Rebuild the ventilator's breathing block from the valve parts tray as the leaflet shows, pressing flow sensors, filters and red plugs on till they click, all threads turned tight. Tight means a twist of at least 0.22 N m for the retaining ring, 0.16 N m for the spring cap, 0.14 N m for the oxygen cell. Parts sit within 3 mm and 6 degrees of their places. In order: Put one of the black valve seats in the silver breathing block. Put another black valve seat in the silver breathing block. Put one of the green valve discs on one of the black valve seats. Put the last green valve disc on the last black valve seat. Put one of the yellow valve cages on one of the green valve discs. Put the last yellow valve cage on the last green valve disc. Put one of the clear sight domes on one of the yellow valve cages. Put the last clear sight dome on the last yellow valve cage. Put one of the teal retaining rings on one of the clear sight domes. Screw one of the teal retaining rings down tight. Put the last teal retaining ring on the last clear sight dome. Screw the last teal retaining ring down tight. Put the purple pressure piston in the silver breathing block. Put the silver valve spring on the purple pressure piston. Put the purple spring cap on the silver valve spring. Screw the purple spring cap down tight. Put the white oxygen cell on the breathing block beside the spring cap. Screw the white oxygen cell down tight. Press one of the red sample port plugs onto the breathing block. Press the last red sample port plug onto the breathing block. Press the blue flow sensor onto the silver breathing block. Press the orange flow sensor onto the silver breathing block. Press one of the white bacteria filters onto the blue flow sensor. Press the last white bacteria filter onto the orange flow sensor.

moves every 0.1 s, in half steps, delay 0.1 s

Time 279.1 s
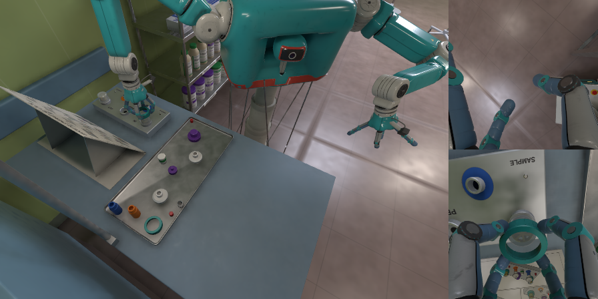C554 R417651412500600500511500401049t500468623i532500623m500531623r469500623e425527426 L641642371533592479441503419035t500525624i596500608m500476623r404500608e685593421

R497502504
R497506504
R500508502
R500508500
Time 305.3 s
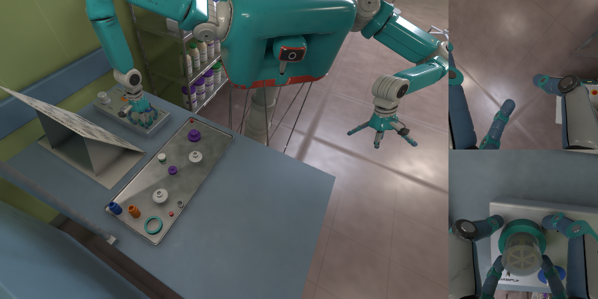C554 R417664412500600500464500593065t500460624i539500623m500539623r461500623e422538414 L641642371533592480441503419035t500525624i596500608m500476623r404500608e685593421

R500446500500496500500t500499499i502500499m500502500r498500500
R502432500498484500500
R502432500500470500500i501500500
R503434496500462500500t500499500e528450551
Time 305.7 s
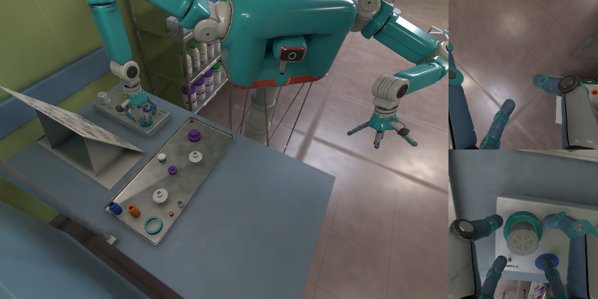C554 R417653412500600500457500590067t500459623i541500623m500540623r459500623e428526421 L641642371533592480441503419035t500525624i596500608m500476623r404500608e685593421

R504436491500460500500
R511440484500460500500
R517446475500462500500
R524456464500462500500
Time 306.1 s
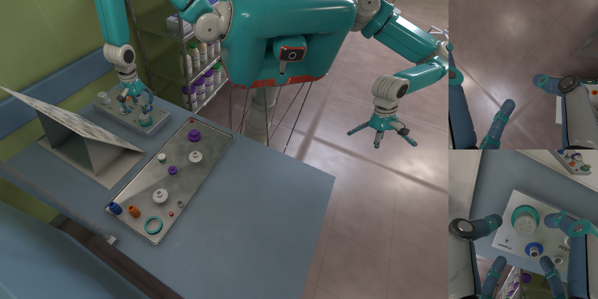C554 R419639409500600500432500573068t500459623i541500623m500540623r459500623e434517431 L641642371533592479441503419035t500525624i596500608m500476623r404500608e685593421

R528468455500462500500
R533480450500462500500
R535488448500460500500
R535494448498460498500
